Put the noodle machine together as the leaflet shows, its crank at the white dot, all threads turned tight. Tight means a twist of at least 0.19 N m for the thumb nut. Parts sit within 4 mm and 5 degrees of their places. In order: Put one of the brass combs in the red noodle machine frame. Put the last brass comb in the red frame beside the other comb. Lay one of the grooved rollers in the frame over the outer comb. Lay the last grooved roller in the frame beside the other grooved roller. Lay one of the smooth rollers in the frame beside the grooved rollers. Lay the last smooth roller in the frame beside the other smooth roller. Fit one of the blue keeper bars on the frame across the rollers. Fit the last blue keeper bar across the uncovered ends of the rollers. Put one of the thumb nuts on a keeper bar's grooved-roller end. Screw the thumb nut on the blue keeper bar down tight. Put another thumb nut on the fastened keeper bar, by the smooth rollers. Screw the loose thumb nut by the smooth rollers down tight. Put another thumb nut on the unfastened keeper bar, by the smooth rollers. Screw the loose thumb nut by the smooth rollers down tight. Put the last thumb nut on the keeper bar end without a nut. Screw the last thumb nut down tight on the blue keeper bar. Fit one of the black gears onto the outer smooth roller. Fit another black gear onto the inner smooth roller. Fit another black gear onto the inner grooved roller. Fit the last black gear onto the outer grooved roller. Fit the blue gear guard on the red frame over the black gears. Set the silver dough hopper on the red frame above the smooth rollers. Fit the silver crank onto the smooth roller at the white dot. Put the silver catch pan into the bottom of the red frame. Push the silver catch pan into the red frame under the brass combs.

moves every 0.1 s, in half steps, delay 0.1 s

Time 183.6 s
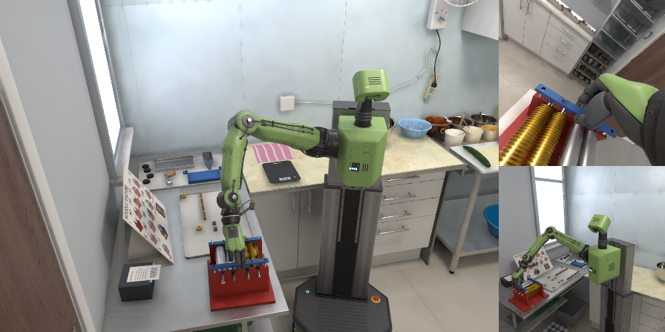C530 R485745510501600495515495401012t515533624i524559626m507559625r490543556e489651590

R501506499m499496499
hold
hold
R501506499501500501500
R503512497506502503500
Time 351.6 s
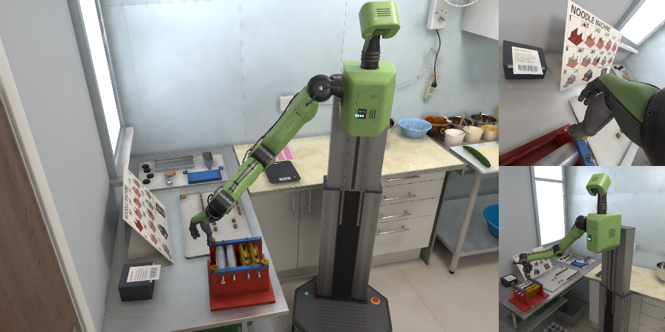C530 R448746547500600500422500563050t520514624i524579626m506579626r490541566e505687595

R509498530506500503500t495507499
R522500521t493504499
R529500511501500501500t494499500
R528500498t496495501
R526502487499500499500t498492501
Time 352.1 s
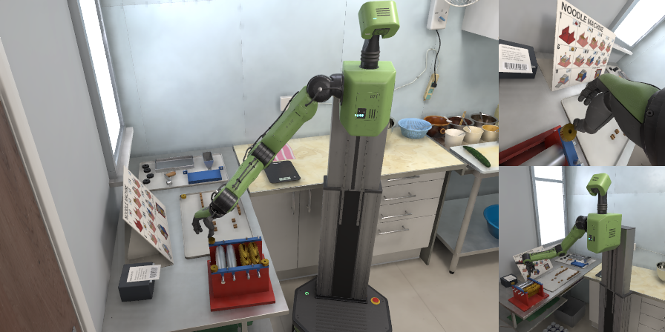C530 R452745552498600502423497564040t513524623i524579626m506579626r490541566e506689600

R516502477496498496500t500490501
R507502469496498496500t502489501
R494500470494500497500t505490501
R481500474t508493501
R472500488t510498501
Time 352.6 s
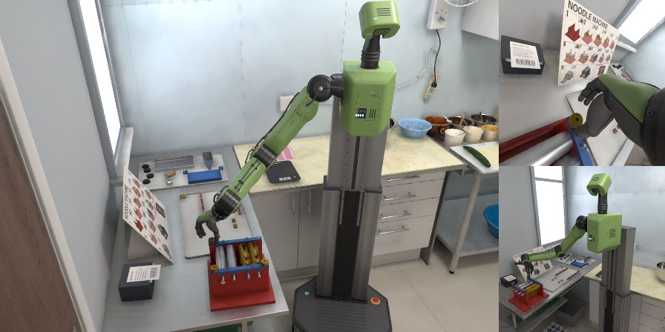C530 R453746546501600499422501563056t509508624i524579626m506579626r490541566e507689596

R467498500t510503501
R474498513t506506500
R484498523503500503500t502508500
R496498528506500503500t499507500
R508498529506500503500t495507500
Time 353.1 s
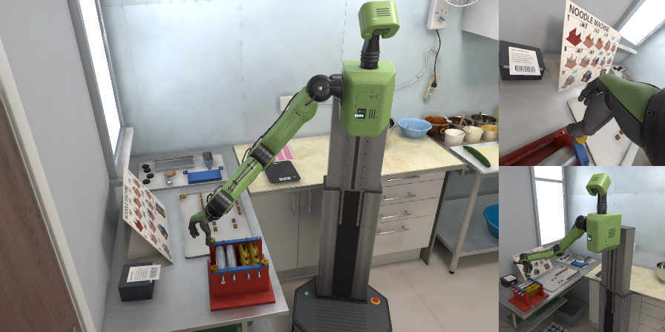C530 R447746548499600501423499563052t524513625i524579626m506579626r490541566e505687596

R520498522504500504500
R529500514t491501500
R533502500500498500500t489496500
R532504487497498497500t489491500
R522504474496498496500t492487500
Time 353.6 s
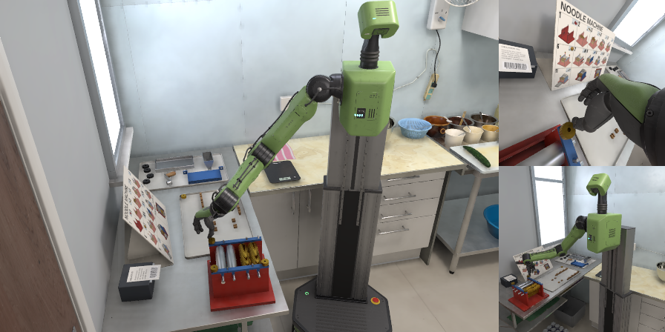C530 R453745551498600502423498564039t512525623i524579626m506579626r490541566e506689600

R508502468496498496500t498485501
R494502470496500496500t502488501
R481500477t506492501
R473500492t507498500
R472498505t506502500
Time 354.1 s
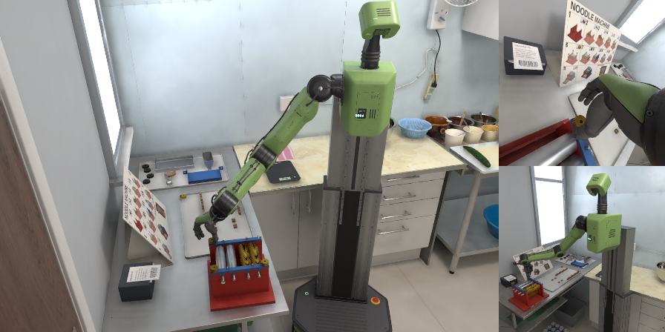C530 R451746545501600499422502563059t512505624i524579626m506579626r490541566e507688594

R477498513503500503500t505506500
R484498523504500504500t503510500
R495498530504500504500t500513500
R507498531506500503500t496514500
R520500525504500502500t493511500
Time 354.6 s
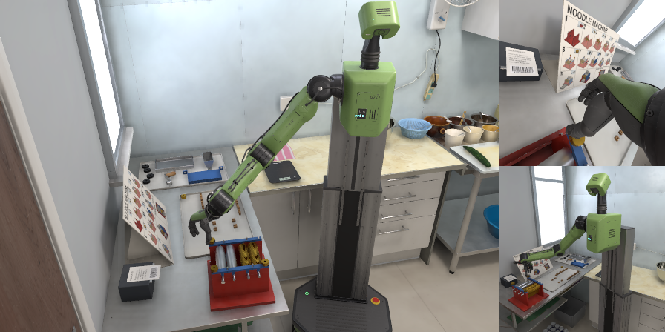C530 R448745549498600501423498564053t526511624i524579626m506579626r490541566e505687597

R531502518t488509500
R535502503500498500500t488502500
R532502487497498497500t490496500
R519504474496498496500t493491501
R507504469496498496500t498489501
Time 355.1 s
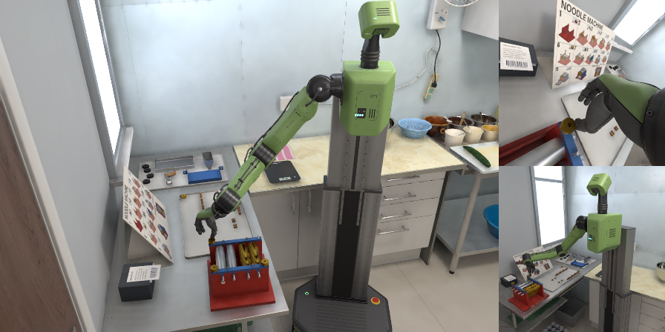C530 R454745550499600501423499564040t508525623i524579626m506579626r490541566e507689599

R495502472496498496500t502487502
R482502478t507490501
R472500488497500500500t511495501
R470498500t513501501
R474498513503502503500t511507501
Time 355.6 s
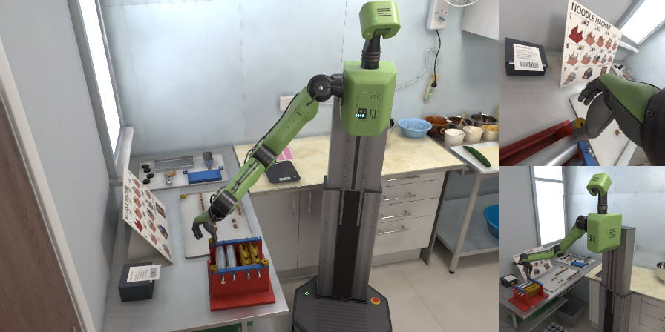C530 R450746545501600499422501563061t513503624i524579626m506579626r490541566e506687594

R481498526504502504500t507511500
R493498531504500504500t502513500
R509498530504500504500t498513500
R522500523504500502500t495509500
R531502512t493504500
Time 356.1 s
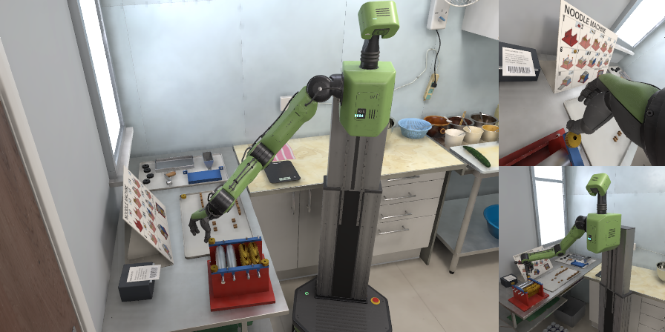C530 R449745551498600502423497564044t524520624i524579626m506579626r490541566e505688599

R533502497499498499500t491499500
R530504485497498497500t490493500
R521504475496498496500t491488501
R511504468496498496500t495483502
R498502469494498497500t501480502
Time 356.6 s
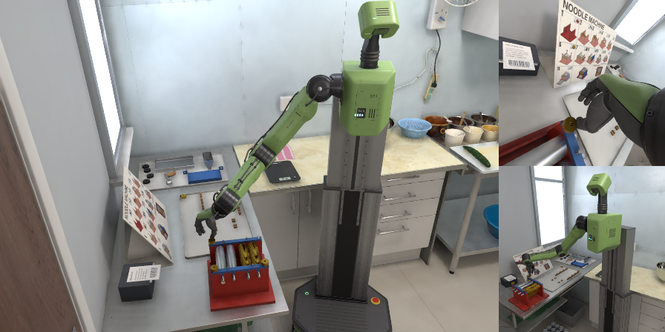C530 R453746549500600501423500564038t506526622i524579626m506579626r490541566e507689598

R485502473t506481502
R472500485t511488501
R469500502t513497501
R475500518503502503500t509503501
R486496526506502503500t506507500
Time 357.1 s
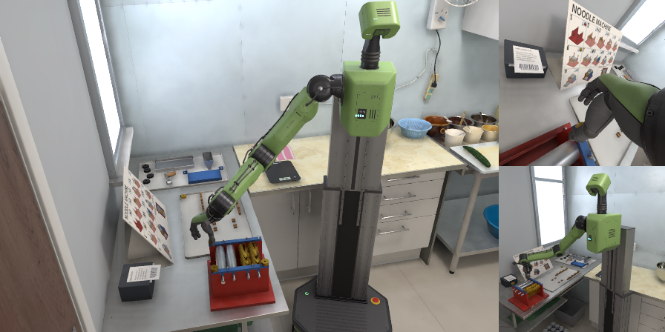C530 R448746546500600499422500563061t518503624i524579626m506579626r490541566e506687594

R499496528506500503500t501509500
R512498527504500504500t497511500
R523500522503500503500t495510500
R531502515t488507500
R534504501t486502500
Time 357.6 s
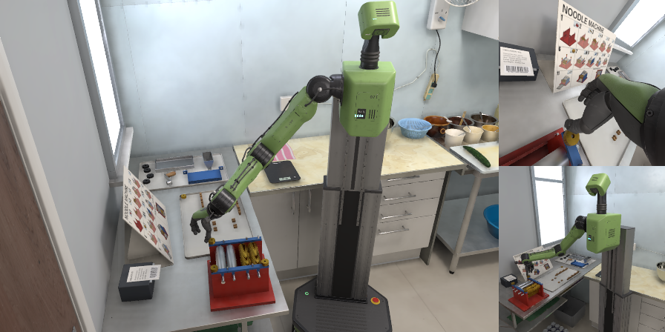C530 R450745551497600502424496564043t528521623i524579626m506579626r490541566e505688600

R534504487499496496500t484495501
R526504475496496496500t486489501
R511504468496498496500t491483502
R502504470496498496500t498481502
Rt504484502
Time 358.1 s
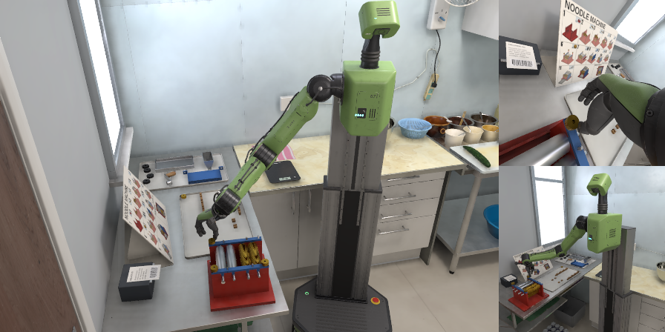C530 R454746547501600499422501563049t503515623i524579626m506579626r490541566e507689597

Rt508491501
Rt507499501
Rt506505500
R500500503t504507500
hold
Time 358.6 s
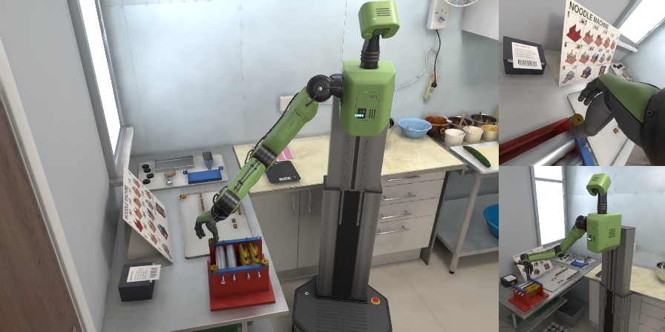C530 R454746546501600499422501563055t514509625i524579626m506579626r490541566e507689596

R501500499500494500500t501498500i500495500m500494500
R504500496500480500500t501498500
R509500495501466501500i500494500m500494500
R516500491501452501500t500501500i500499500m500499500
R519500485501450501500t501510499i500496499m500497498r500500499
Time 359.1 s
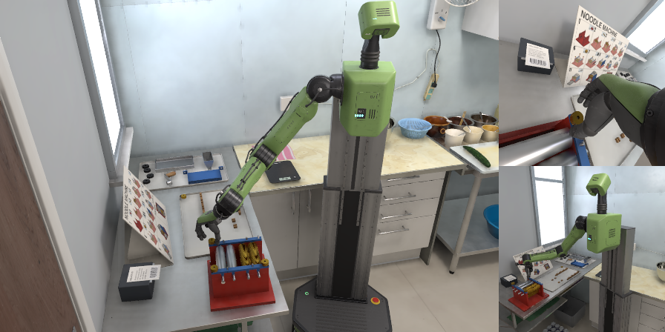C530 R455746545500600500410500543050t515508625i524573626m506573626r490541566e507691603

R517500486501458501500t500502500i500497500m500498500r500499500
R510500490500472503500t500506500i500495500m500495500
R504502496500486500500t500505500i500496500r500500501
R501502499500496500500t500506500i500495500m500495500
Rt500506500i500495500m500495500
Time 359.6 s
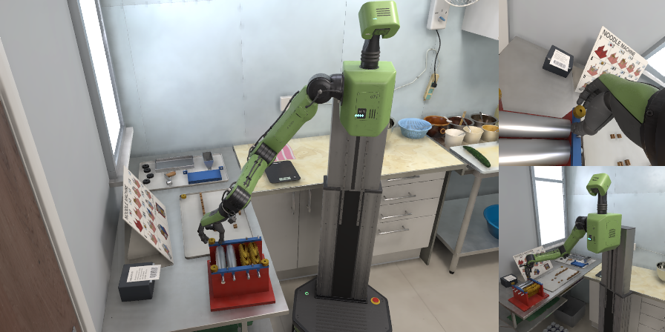C530 R458746543498600501402498521035t515518624i524567625m506567625r490540566e508691608

Rt500505500i500495500m500495500
Rt500505500i500495500m500495500
Rt500505500i500499500m500495500
Rt500505500m500500499
Rt500506500
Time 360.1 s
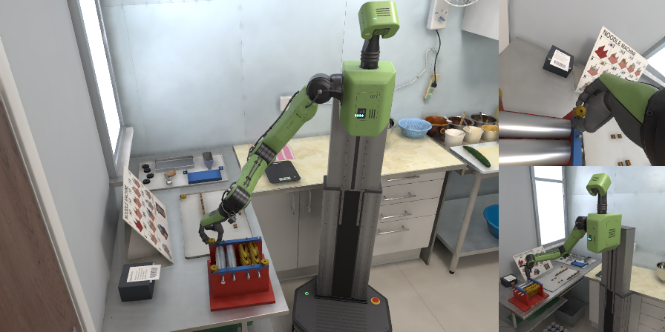C530 R458746543498600501402498521024t515525625i524564626m506563626r490540566e508691608

Rt500506500
Rt500506500
Rt500502499i500498499
Rt501513496i499492498m500494498r500500498
Rt502524491i498486495m499488495r500500497
Rt503531487i497483494m499485493
Rr500500497
Rr500500497
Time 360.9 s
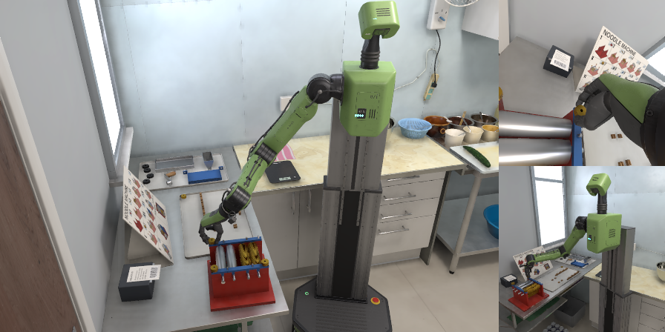C530 R458746543498600501402498521016t514532624i524563625m505562624r490540563e508692608

Ri497484494m500487494
R500498500r500500497
hold
hold
Rr500501497
hold
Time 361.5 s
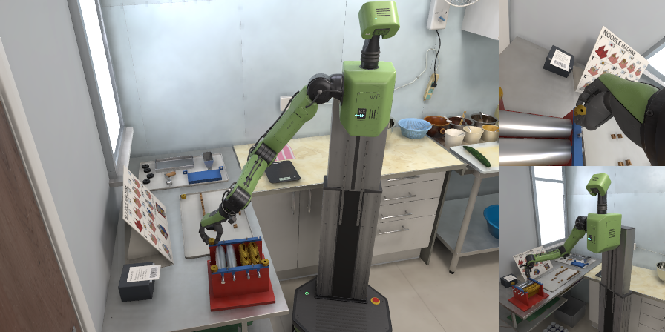C530 R458746543498600501402498521016t514532624i523563625m505562624r490540559e508692608

hold
Rr500501499
R499496501
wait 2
R499498501499508499500
R499498501499518499500
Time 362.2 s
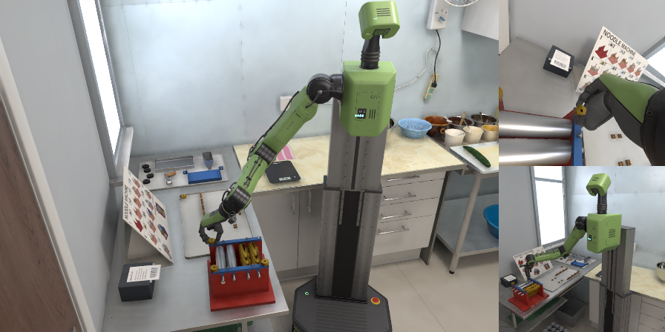C530 R458746543498600501402498522016t514531624i523563625m505562624r490542556e508692607

R499496501499526496500
R500498500499532496500
R499498501497534497500
R499496501497536497500
R500496500497538497500
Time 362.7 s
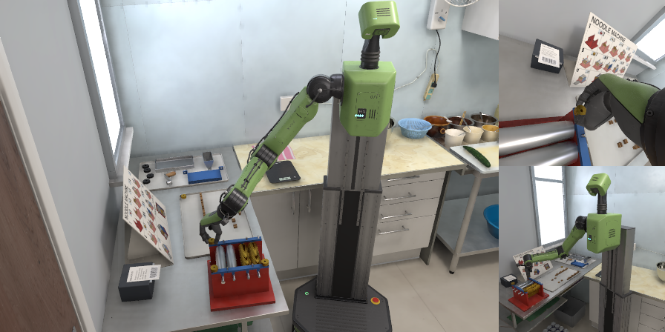C530 R458746543501600498412502547016t515531624i523562625m505562624r490542556e509691600

R500498500499538499500
R500498500499536499500
R500496500499536499500
R500496500500536497500
R500498500501536499500
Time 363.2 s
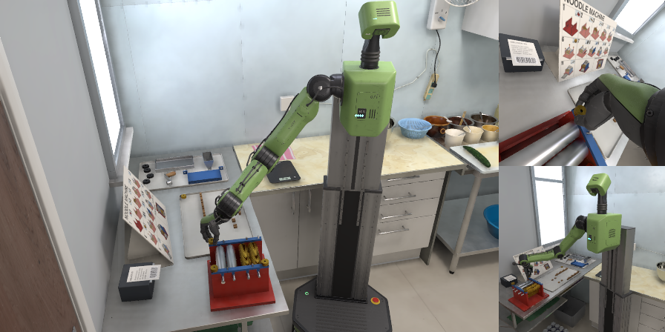C530 R458746543502600496433504574016t515531624i523562625m505562624r490542556e509688590

R500498500500534500500
R500496500500532500500
R500496500500528500500
R500498500500520500500
R501496499500510500500
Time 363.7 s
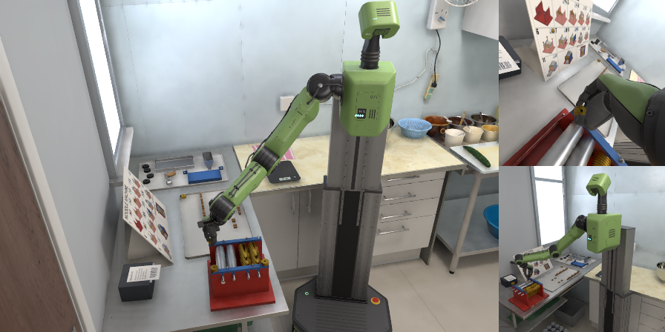C530 R458746543501600497457504590016t515531624i523562625m505562624r490542556e509684582

hold
hold
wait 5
Rt502516495i499492498m500494498
Rt500499500i500499500m500499500
Rt500499500i500501500m500501500
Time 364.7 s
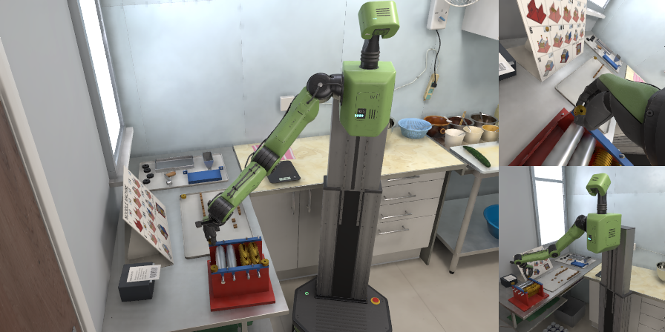C530 R458746543501600497460504591018t515530624i524563625m505562625r490542556e509684581

R500496497t500498500i500503500m500503500
Rt500497500i500504500m500504500
Rt500494500i500506500m500506500r500499502
Rm501506500r500499505
Ri500502500m501503500r500498506
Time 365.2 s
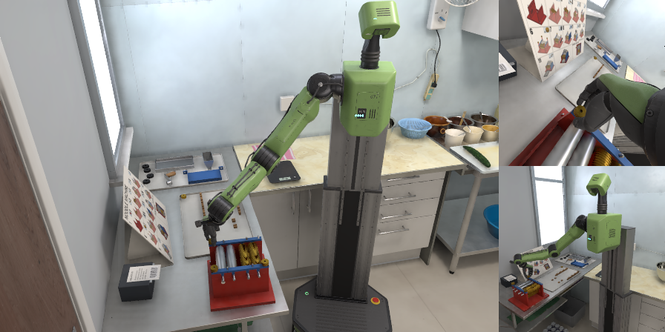C530 R458745542501600496460504591030t515524624i524570625m505569625r490541558e509684581

Rt500499500r500499506
Rr500499505
R496500498499486499500t500492500i500509500m500508501
R489504494497458500500t501491500m500509501r500500502
R482504492496440501500i500508500
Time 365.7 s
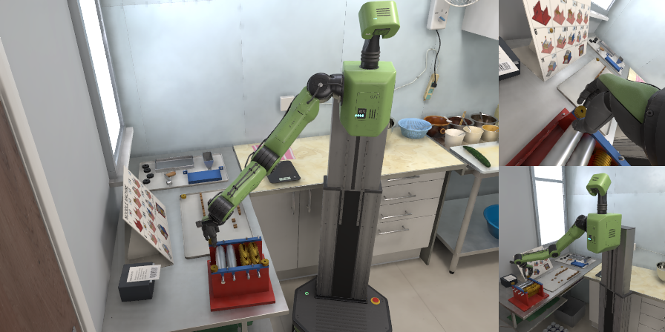C530 R456746542502600495447505585044t515518624i524576626m506576625r490540565e509685584

R485500492499438501500
R486498497501454501500t500499500
R486498508503478503500
R481500515503496503500
R481500518503500503500
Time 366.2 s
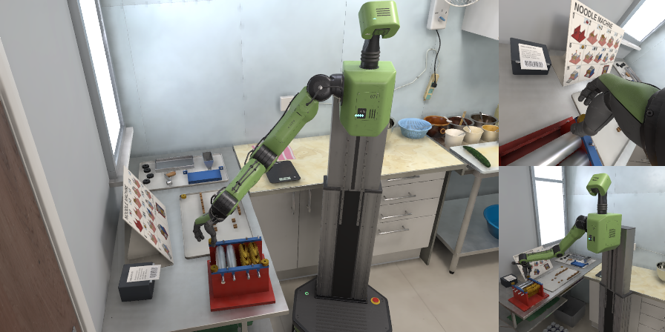C530 R452746543502600497422503563050t515514624i524579625m506579626r490540566e507688593

R480498519503500503500
R479498522503500503500
R484498523504502504500
R493498528506502503500t497506500
R503498530506500503500t495507500
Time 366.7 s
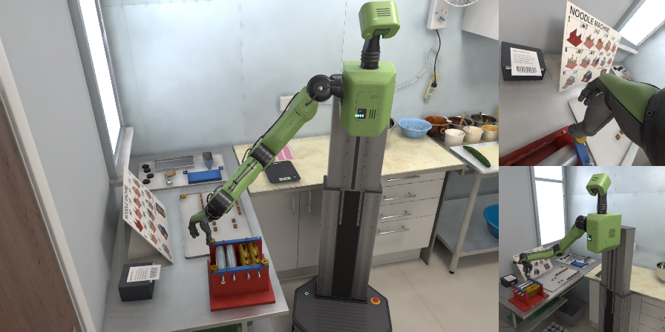C530 R447745547499600500423499563054t521510625i524579625m506579626r490540566e505687596

R515500530506500503500t491507500
R526500525
R533502515t484506499
R535504505t480503499
R533504497499498496500t477499500
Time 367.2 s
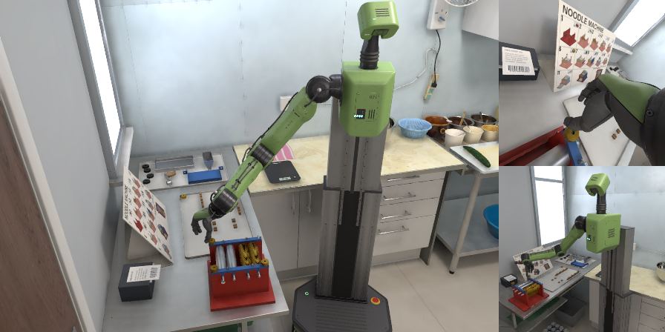C530 R451745550497600501424497564039t530525623i524579625m506579626r490540566e506688600

R529506487497496494500t475491500
R520506481497496494500t477484501
R518506484t474478501
R519504491t472473500
R523502495t474468500
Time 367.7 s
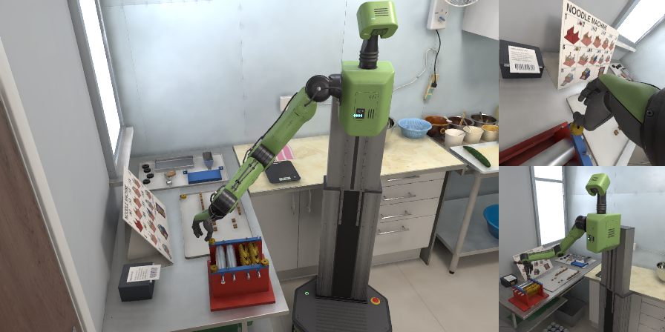C530 R451745546500600499423501564029t519535621i524579625m506579626r490540566e506688596

Rt474464499
Rt475459498
Rt476456497
R530504500501498499500t476455495
R523506492t476456494
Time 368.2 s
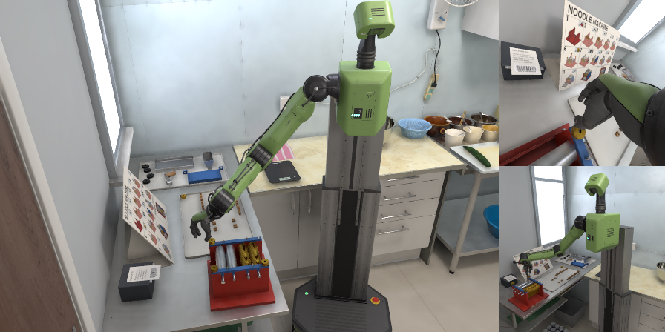C530 R449745546500600498423501564035t513529623i524579625m506579626r490540566e506688596

R517506489500496497500
R513506493501496499500t482462494
R513504502504498502500t487465494
R514502512t491470495
R509502513503500503500t493474496
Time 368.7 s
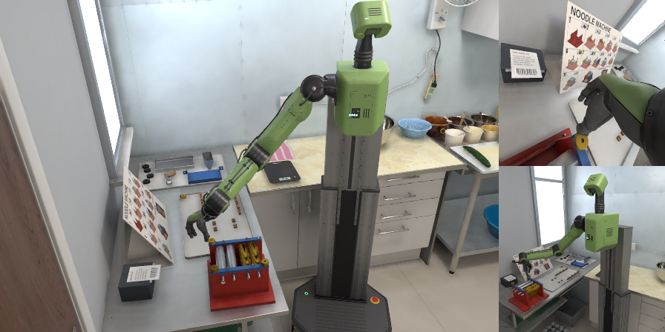C530 R445745547500600499423501563047t507517624i524579625m506579626r490540566e505687595

R506504503t493479496
R503506492499498499500t493483496
R508506479496498496500t494486497
R514506474t496488497
R524504473496498496500t499487498
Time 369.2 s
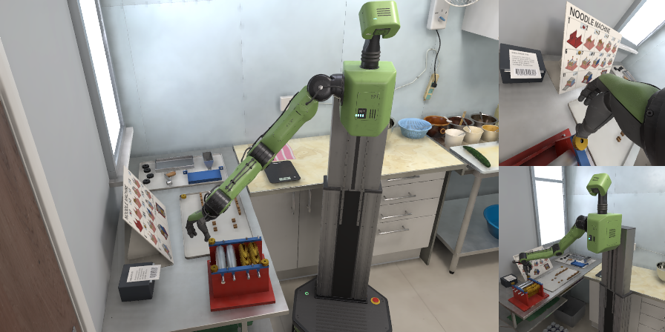C530 R445745545501600498422502563044t504520621i524579625m506579626r490540566e505686593

R535502476497500497500t503485499
R545500480t506482501
R550500489t506479502
R545502507503500500500t502485501
R524498514501500501500t504503502
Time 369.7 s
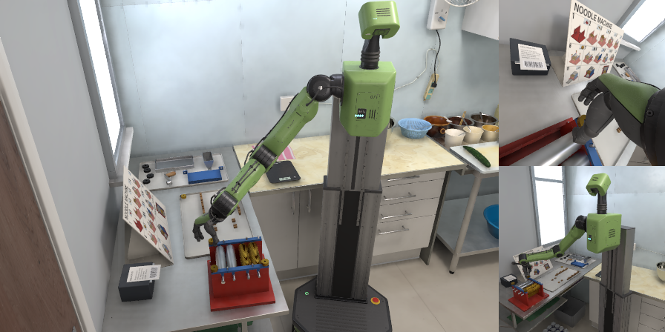C530 R455745542502600498422503563058t512506621i524579625m506579626r490540566e508689594

R508500512t503508503
R500502506t501509502
Rt500505502
Rt500502501
hold
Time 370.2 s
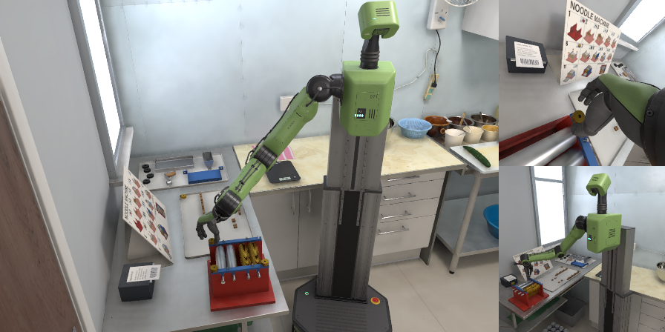C530 R456746544501600498422502563050t515514625i524579625m506579626r490540566e508689596

R500500500
R500502500
hold
hold
hold
